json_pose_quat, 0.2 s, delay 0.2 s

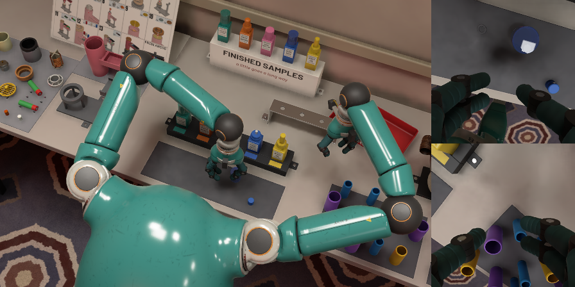R 457 -332 179, -1 1 -100, 68 -73 -1, 35, tips 0 -26 146, 12 25 147, -12 25 147. L 322 -61 90, -1 1 -100, 17 -98 -1, 26, tips 0 22 146, 12 -21 147, -12 -21 146. Base. Camera -477 -301 1520, 52 18 -84, 35 -94 2
{"right": {"position": [0.457, -0.332, 0.179], "rotation": [0.006, -0.930, -0.368, 0.002], "gripper": 0.035, "thumb": [0.000, -0.026, 0.146], "index": [0.012, 0.025, 0.147], "middle": [-0.012, 0.025, 0.147]}, "left": {"position": [0.322, -0.061, 0.090], "rotation": [0.003, -0.996, -0.087, 0.004], "gripper": 0.026, "thumb": [0.000, 0.022, 0.146], "index": [0.012, -0.021, 0.147], "middle": [-0.012, -0.021, 0.146]}, "base": [0.000, 0.000, 0.000]}

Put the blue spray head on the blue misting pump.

{"right": {"position": [0.457, -0.331, 0.179], "gripper": 0.034, "thumb": [0.000, -0.025, 0.146], "index": [0.012, 0.026, 0.147]}, "left": {"position": [0.305, -0.140, 0.045], "rotation": [0.000, -0.997, 0.077, 0.000], "gripper": 0.025, "thumb": [0.000, 0.021, 0.145], "index": [0.012, -0.021, 0.146]}}
